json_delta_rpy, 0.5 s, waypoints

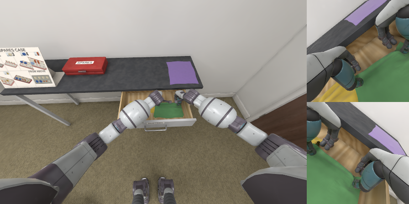R 677 -236 701, 0 0 -100, 99 11 0, 26, tips 21 35 153, 30 82 155, 6 81 155. L 679 -66 700, 1 0 -100, -99 10 -1, 27, tips 21 -34 153, 30 -82 155, 6 -81 154. Base. Head -2 56. Camera 160 -3 1477, 56 -2 -83, -4 -100 0

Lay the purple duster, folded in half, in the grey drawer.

{"right": {"position": {"x": 1.7, "y": -0.1, "z": 0.2}, "thumb": {"thumb_x": 0.1, "thumb_y": -0.5, "thumb_z": 0.3}, "index": {"index_x": 0.2, "index_y": -1.2, "index_z": -0.1}, "middle": {"middle_x": 0.0, "middle_y": 0.0, "middle_z": -0.3}}, "left": {"position": {"x": 2.5, "y": -1.6, "z": 0.6}, "grip": 0.22, "thumb": {"thumb_x": -0.1, "thumb_y": 0.2, "thumb_z": -0.4}, "index": {"index_x": 0.0, "index_y": 1.0, "index_z": 0.0}, "middle": {"middle_x": 0.0, "middle_y": -0.4, "middle_z": -0.1}}, "base": {"forward": 0.1, "left": 0.0, "turn_left": 0.0}, "head": {"pan": -0.1, "tilt": -0.1}}
